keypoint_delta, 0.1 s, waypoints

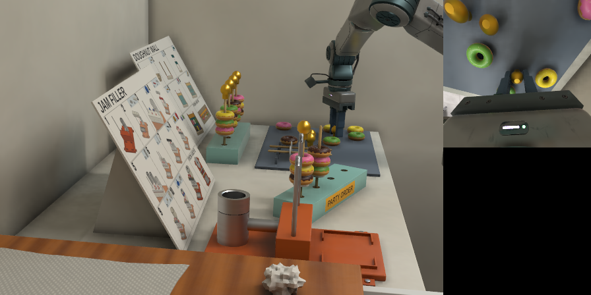R 337 458 1847, 0 100 1, -29 0 96, 25. Base. Camera 485, 1 27 96, 100 -2 0

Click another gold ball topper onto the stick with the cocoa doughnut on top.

R500500501493500522507500474 B500500500
